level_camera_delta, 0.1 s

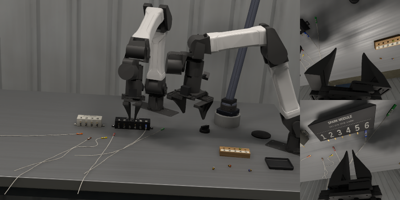R -25 643 1670, -1 96 -26, 100 0 -4, 13. L 184 583 1608, -5 100 0, 82 4 -56, 75. Camera 699, 2 32 95, 100 -6 0

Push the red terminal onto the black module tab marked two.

R468503489499504501500 L500500500
